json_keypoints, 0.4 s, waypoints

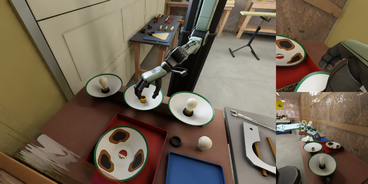R 554 -223 980, 31 -12 -94, 51 -82 27, 67, tips 19 13 149, 31 99 150, 8 99 150, -13 48 79. Base. Camera 1023 -114 1460, -69 -23 -69, -32 95 -1
{"arm": {"points": [517.1, -208.1, 1093.5, 532.1, -187.0, 968.4, 576.2, -258.4, 992.1], "thumb": [19.2, 12.9, 148.7], "index": [30.8, 99.3, 149.9], "middle": [8.3, 99.1, 150.0], "ring": [-13.2, 48.3, 79.2]}, "base": [0.0, 0.0, 0.000]}

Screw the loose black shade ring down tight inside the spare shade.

{"arm": {"points": [564.4, -173.3, 1084.4, 565.6, -153.1, 958.2, 637.5, -197.3, 982.3], "thumb": [19.3, 13.3, 148.6], "index": [30.8, 99.4, 149.9], "middle": [8.3, 99.5, 150.0], "ring": [-13.0, 48.2, 78.6]}, "base": [0.1, 0.0, 0.001]}
